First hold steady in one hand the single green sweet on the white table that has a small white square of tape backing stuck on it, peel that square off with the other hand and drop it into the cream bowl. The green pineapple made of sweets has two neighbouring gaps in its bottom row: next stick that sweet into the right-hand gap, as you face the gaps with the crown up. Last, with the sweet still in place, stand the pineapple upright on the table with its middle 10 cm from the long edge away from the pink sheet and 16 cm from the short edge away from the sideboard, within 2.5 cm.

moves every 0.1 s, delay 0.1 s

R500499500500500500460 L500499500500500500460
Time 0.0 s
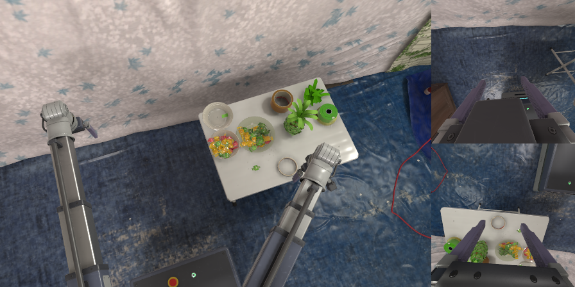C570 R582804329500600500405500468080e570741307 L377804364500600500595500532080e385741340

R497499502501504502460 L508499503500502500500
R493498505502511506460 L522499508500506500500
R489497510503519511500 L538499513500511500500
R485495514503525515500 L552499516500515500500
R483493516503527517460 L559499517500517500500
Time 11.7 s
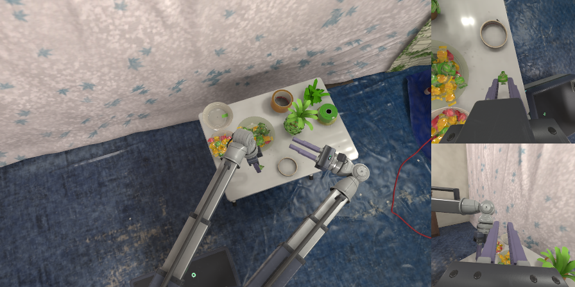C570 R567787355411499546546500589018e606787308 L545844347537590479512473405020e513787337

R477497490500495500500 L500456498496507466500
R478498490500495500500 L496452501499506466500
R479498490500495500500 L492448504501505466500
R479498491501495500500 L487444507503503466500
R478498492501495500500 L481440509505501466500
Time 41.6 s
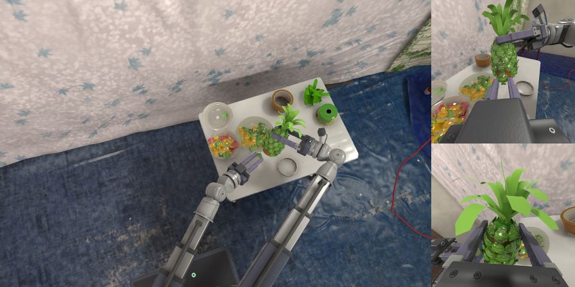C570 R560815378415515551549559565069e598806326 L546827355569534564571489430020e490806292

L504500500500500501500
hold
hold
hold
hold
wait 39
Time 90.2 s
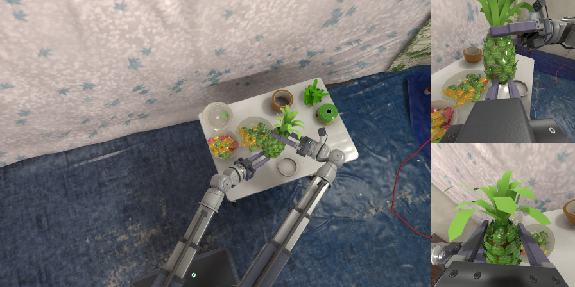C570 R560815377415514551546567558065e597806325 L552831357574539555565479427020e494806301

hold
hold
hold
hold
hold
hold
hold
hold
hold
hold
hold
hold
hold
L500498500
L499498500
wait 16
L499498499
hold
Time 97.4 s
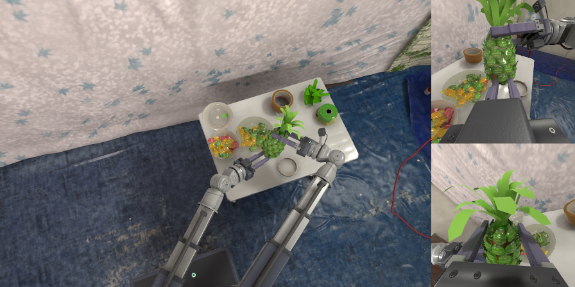C570 R559815377415514551546567558065e597806325 L551830357574539555565479427020e493806300

hold
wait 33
L499498500
L499498499501500500500
L499498499
hold
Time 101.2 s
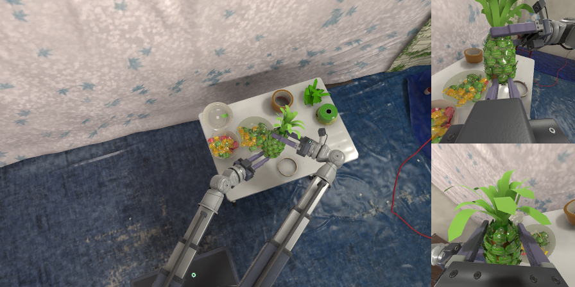C570 R559815377415514551546567558065e597806325 L551830357574538556566480427020e494806300

L499498500
hold
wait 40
R503499500501500499500 L492493494502500498500
R510498502503500498500 L485486488504501496500
R524498504508500495500 L481479482508501494500
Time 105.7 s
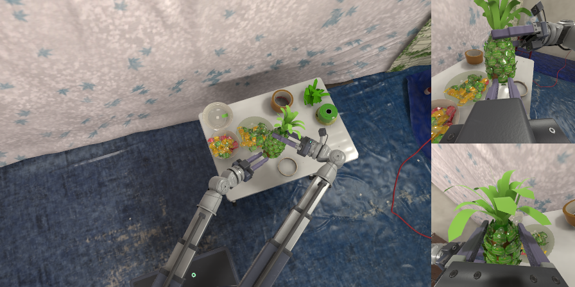C570 R561815377415514551547566559065e598806325 L549828355574536556565480427020e492806298

R537498505512500493500 L481474481510502493500
R545498505514500492500 L485474482511502494500
R549498505515500491500 L490476485511502495500
R551498504515500490500 L491477487511501496500
R551498501515500490500 L490477488511500496500
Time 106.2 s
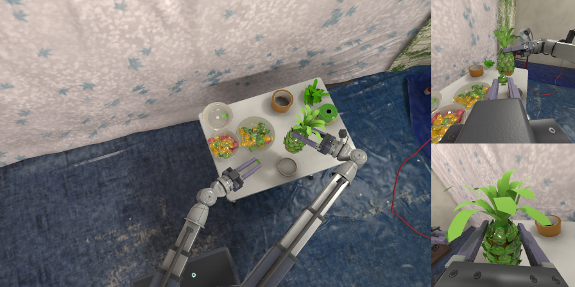C570 R583815380417513555555542572065e615806327 L541817346579517559561488421020e482806287

R551497499515500490500 L488477488511499496500
R548497498514500491500 L488479490510499496500
R538497498511500492500 L490483492508499497500
R527498498508500494500 L492487494506499498500
R513498499
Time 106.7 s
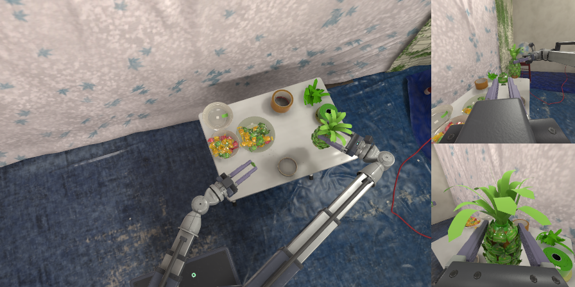C570 R608814379419513558559514579065e638806327 L536807341579501562562498421020e476806280

L498497499
R499498500
hold
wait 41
R499502500e500504501 L499502500e501504500
R499509500e500511501 L499510500e501511500
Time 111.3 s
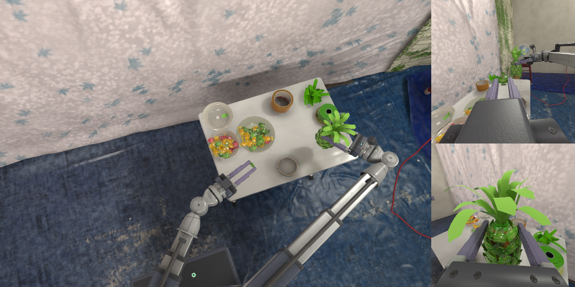C570 R610815379420513558559512580065e642806326 L535806340579500562562499421020e476806279

R499517500e500518501 L499518500e501518500
R499523500e500522501 L500524500e501522500
R500526500e500522501 L500527500e501522500
R500525500e501522501 L499526500e501522500
R499524499e500522500 L499524500e500522500
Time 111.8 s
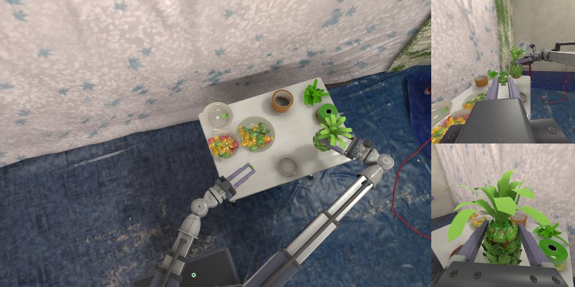C570 R610825379420514558560512579065e641815326 L535816340579501562562499421020e476815279

R499522499e500522500 L499523499e500522500
R500517500e501521500 L499518499e501521499
R500510500e501516500 L500511500e501516500
L500503500
hold
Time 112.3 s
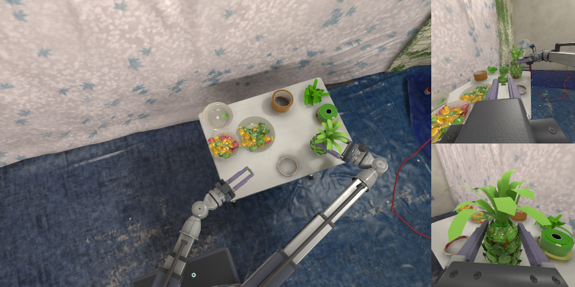C570 R610836379420513558559512580065e642827326 L535827340579500562562499421020e476827279

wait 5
R499498500500500500515
hold
hold
hold
hold
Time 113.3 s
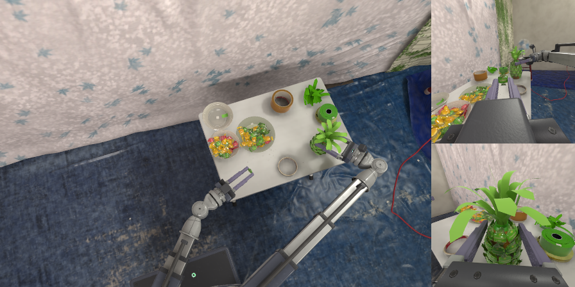C570 R610836379420513558559512580073e641827326 L535827340579500562562499421020e476827279

hold
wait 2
R500501500502501497500
R499504500504503494500
R499505499505504493500
R499504499504504493500
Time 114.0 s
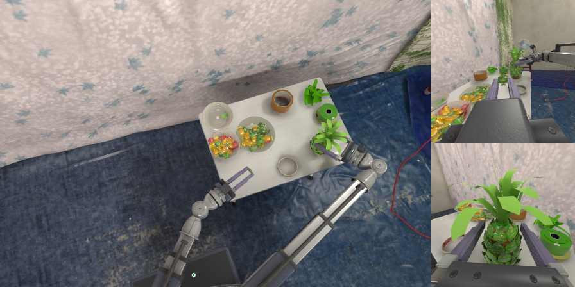C570 R610837379421515560561507579080e640827325 L535827340579500562562499421020e476827279

R500502500502503496500
hold
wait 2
L499499500
R499500500 L499500500
L499501500
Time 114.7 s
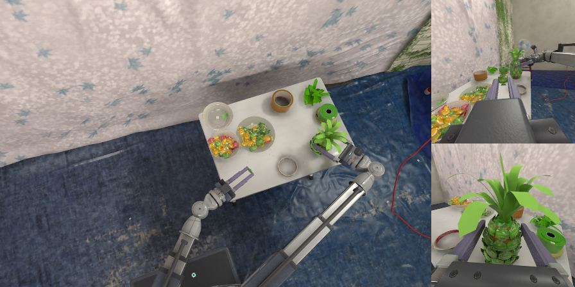C570 R610838379425517564565500576080e638827323 L535827340579500562562499421020e476827279

R499499500501500500500
hold
hold
hold
hold
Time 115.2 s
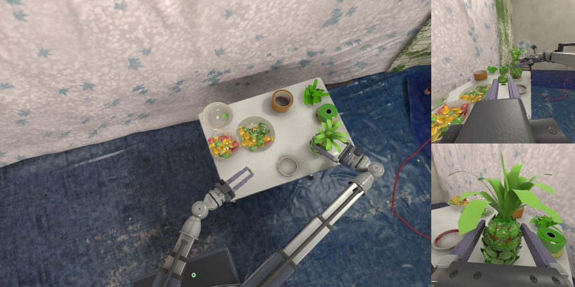C570 R610839379425517564565500576080e638827323 L535828340579500562562499421020e476827279

R500499499500500500460
R500499499500500500460
R499499500500500500460
hold
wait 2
R500498500500500500460
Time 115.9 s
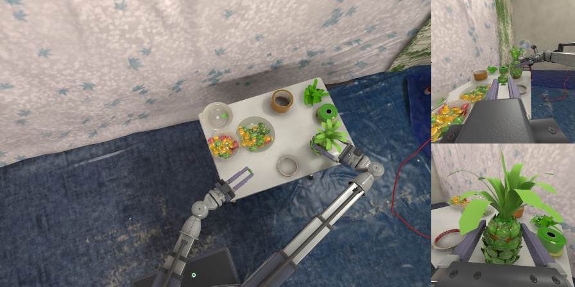C570 R610839379425518564565500576073e638827323 L535828340579500562562499421020e476827279

R500498500500500500460
R500498500500500500460
R499498500500500500460
hold
hold
